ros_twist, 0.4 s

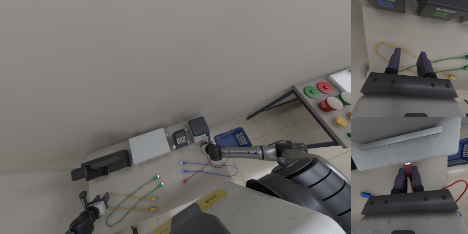R 217 -268 59, 39 -7 -92, -17 -99 1, 15. L 240 432 130, 41 -9 -91, -21 -98 0, 40. Camera 209 -26 926, 32 -17 -93, -47 -88 0

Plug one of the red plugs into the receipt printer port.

right_twist: {linear: {x: 0.052, y: -0.010, z: 0.001}, angular: {x: 0.00, y: -0.08, z: 0.00}}
right_gripper: {position: 0.000}
left_twist: {linear: {x: 0.000, y: 0.000, z: 0.000}, angular: {x: 0.00, y: 0.00, z: 0.00}}
left_gripper: {position: 0.040}
